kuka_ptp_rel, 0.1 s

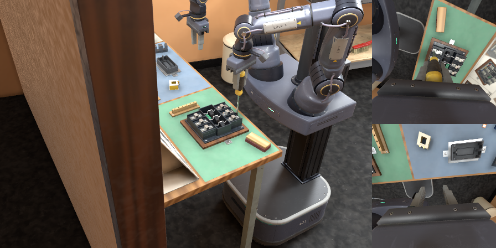R joints -46 -3 -48 114 -24 69 7, 340 -290 1028, 0 0 -100, 0 -100 0, 45. L joints -24 16 7 101 -20 75 142, 384 94 1064, 0 0 -100, 97 26 0, 29. Torso joints 499. Base. Camera 1146 1092 1915, -36 -67 -64, -88 48 0

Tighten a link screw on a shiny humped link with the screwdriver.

L: PTP_REL {A1 0.23, A2 0.19, A3 0.12, A4 0.37, A5 -0.11, A6 -0.47, A7 -1.32}
L: GRIP(0.3)
